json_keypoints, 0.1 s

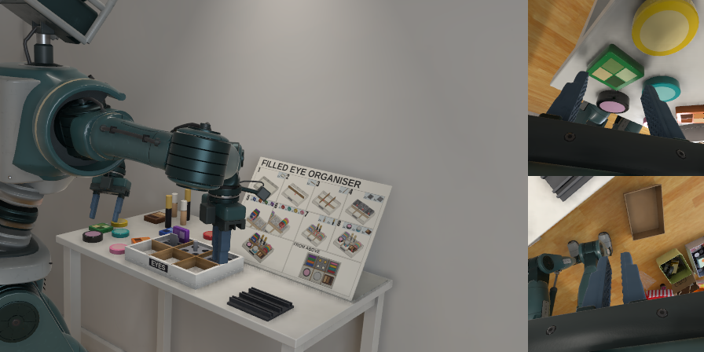R 298 -302 159, 0 0 -100, -5 -100 0, 13. L 296 389 42, -34 -32 -88, 72 -70 -2, 62. Base. Camera -296 -1292 604, 56 80 -23, 83 -56 7
{"right": {"points": [298.4, -302.4, 279.5, 299.1, -285.4, 159.5, 297.4, -318.3, 159.4]}, "left": {"points": [336.0, 427.7, 148.5, 324.9, 360.0, 41.8, 266.2, 417.4, 43.1]}, "base": [0.0, 0.0, 0.000]}

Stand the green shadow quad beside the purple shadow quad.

{"right": {"points": [298.3, -302.2, 279.5, 299.0, -285.1, 159.6, 297.4, -318.0, 159.4]}, "left": {"points": [357.2, 422.3, 140.7, 319.4, 353.5, 41.0, 277.0, 423.9, 42.4]}}
